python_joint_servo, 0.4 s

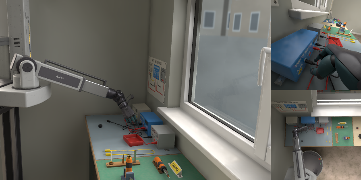R joints -34 69 162 -51 -62 137, 690 267 38, 47 16 -87, 33 -94 1, 7, tips 15 29 122, 15 66 123, 7 36 87, -8 31 78, -18 32 70. Torso joints 690. Base. Camera 857 -1565 678, -10 97 -22, 99 11 4
arm.servo_j([-0.592, 1.197, 0.162, -0.889, -1.080, 2.393])
arm.gripper.move(0.007)
arm.move_thumb(0.015, 0.029, 0.122)
arm.move_index(0.015, 0.066, 0.123)
arm.move_middle(0.007, 0.036, 0.087)
arm.move_ring(-0.008, 0.031, 0.078)
arm.move_little(-0.018, 0.032, 0.070)
torso.move(0.690)
base.move(0.000, 0.000, 0.000)

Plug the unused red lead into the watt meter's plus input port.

arm.servo_j([-0.598, 1.227, 0.129, -0.880, -1.053, 2.325])
arm.gripper.move(0.011)
arm.move_thumb(0.015, 0.026, 0.122)
arm.move_index(0.015, 0.069, 0.123)
arm.move_ring(-0.009, 0.031, 0.077)
arm.move_little(-0.018, 0.033, 0.071)
